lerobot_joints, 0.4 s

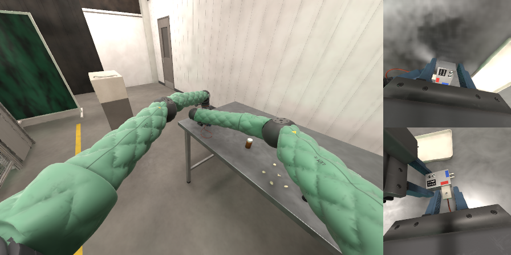R joints 85 -2 -103 58 45 -80 100, 1029 138 21, 63 -36 -69, -50 -87 0, 31. L joints 90 8 -117 26 125 -81 74, 1087 157 18, -10 -16 -98, 87 -49 0, 51. Torso joints 640. Camera 155 27 568, 80 23 -55, 27 -96 0
{"right_j1.pos": 85.4, "right_j2.pos": -1.6, "right_j3.pos": -102.6, "right_j4.pos": 58.0, "right_j5.pos": 44.8, "right_j6.pos": -80.3, "right_j7.pos": 99.8, "right_grip.pos": 28, "left_j1.pos": 90.0, "left_j2.pos": 8.2, "left_j3.pos": -117.2, "left_j4.pos": 26.1, "left_j5.pos": 125.2, "left_j6.pos": -80.8, "left_j7.pos": 73.8, "left_grip.pos": 46, "t1.pos": 640.1}

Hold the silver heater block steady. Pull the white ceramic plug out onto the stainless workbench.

{"right_j1.pos": 85.2, "right_j2.pos": -1.8, "right_j3.pos": -102.6, "right_j4.pos": 57.4, "right_j5.pos": 44.9, "right_j6.pos": -80.0, "right_j7.pos": 98.9, "right_grip.pos": 0, "left_j1.pos": 90.3, "left_j2.pos": 8.8, "left_j3.pos": -117.2, "left_j4.pos": 27.5, "left_j5.pos": 124.9, "left_j6.pos": -79.7, "left_j7.pos": 74.4, "left_grip.pos": 0, "t1.pos": 640.1}
